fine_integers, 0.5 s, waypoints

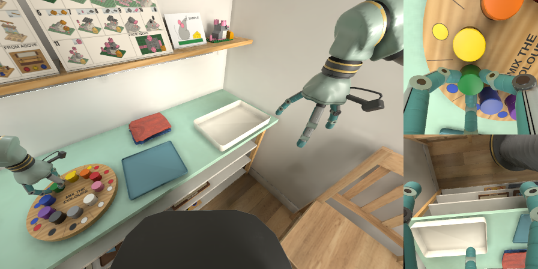R 422 -308 1113, 0 0 -100, 0 100 0, 142, tips 0 -82 147, 71 41 147, -71 41 147. L 382 596 831, 0 1 -100, -12 -99 -1, 28, tips 0 21 144, 18 -13 144, -20 -11 144. Base. Camera 104 -4 1382, 72 -1 -69, -1 -100 0
42205,-30836,111311,3,-31403,-55,14210,0,-8183,14667,7070,4081,14674,-7070,4080,14674,38245,59617,83076,-31300,1907,-61,2836,0,2140,14410,1782,-1262,14367,-2043,-1120,14434,0,0,0

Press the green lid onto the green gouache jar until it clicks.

42325,-30497,111390,3,-31391,-8,14210,0,-8180,14669,7067,4080,14675,-7068,4079,14675,38233,59774,83118,-31324,1970,58,3368,0,2580,14462,2062,-1428,14453,-2279,-1224,14510,1,-1,-3
